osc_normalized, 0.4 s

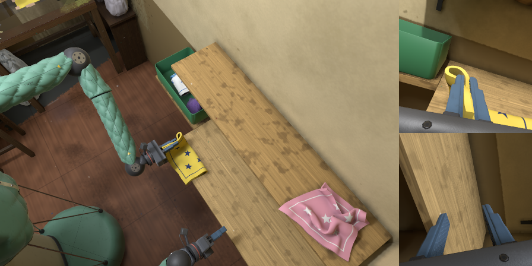R 728 -471 864, 95 4 -31, 31 1 95, 50. L 778 -34 874, 100 0 0, 0 -100 8, 7. Base. Camera 595 -554 2079, 23 37 -90, 83 -55 -2

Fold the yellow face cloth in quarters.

[0.000, 0.000, 0.000, 0.000, 0.000, 0.000, 0.09, -0.007, -0.115, 0.006, 0.368, 0.013, -0.004, 0.88, 0.000, 0.000, 0.000]
